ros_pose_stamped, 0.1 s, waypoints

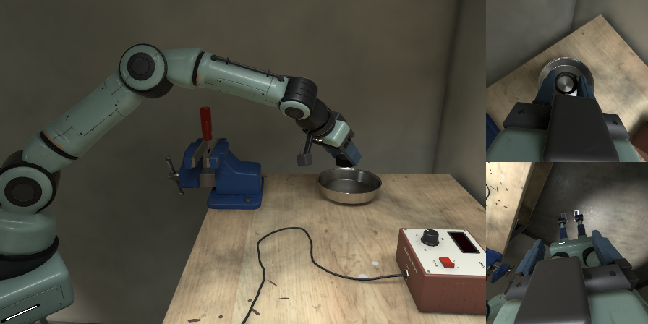R 298 6 304, 0 0 -100, 0 -100 0, 94. L 260 780 105, 3 70 -71, 100 -4 0, 44. Camera 736 109 415, -74 57 -37, 62 78 -4
right_pose: {position: {x: 0.2975, y: 0.0057, z: 0.3036}, orientation: {x: 1.000, y: 0.000, z: 0.000, w: 0.000}}
right_gripper: {position: 0.0940}
left_pose: {position: {x: 0.2603, y: 0.7803, z: 0.1050}, orientation: {x: -0.667, y: -0.641, z: -0.274, w: 0.265}}
left_gripper: {position: 0.0440}

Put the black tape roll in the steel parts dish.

right_pose: {position: {x: 0.2973, y: 0.0053, z: 0.3036}, orientation: {x: 1.000, y: 0.000, z: 0.000, w: 0.000}}
left_pose: {position: {x: 0.2746, y: 0.7926, z: 0.0913}, orientation: {x: -0.663, y: -0.642, z: -0.275, w: 0.270}}
left_gripper: {position: 0.0390}
